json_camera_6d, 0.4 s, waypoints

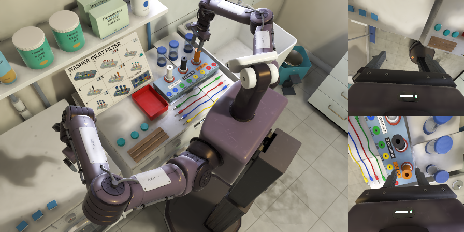R 123 -391 1561, -19 57 80, -50 -76 42, 51. L -327 153 1048, -5 51 86, 61 -66 43, 110. Base. Camera 1320, 5 -51 -86
{"right": {"position": [0.123, -0.391, 1.561], "rotation": [-0.842, 0.321, -0.434, -0.503, -0.756, 0.418], "gripper": 0.051}, "left": {"position": [-0.327, 0.153, 1.048], "rotation": [-0.787, -0.547, 0.285, 0.615, -0.662, 0.428], "gripper": 0.110}, "base": [0.000, 0.000, 0.000]}

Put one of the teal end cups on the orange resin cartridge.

{"right": {"position": [0.038, -0.292, 1.497], "rotation": [-0.851, 0.348, -0.394, -0.504, -0.754, 0.421], "gripper": 0.057}, "left": {"position": [-0.329, 0.154, 1.048], "rotation": [-0.787, -0.546, 0.286, 0.615, -0.663, 0.427], "gripper": 0.110}, "base": [0.000, 0.000, 0.000]}
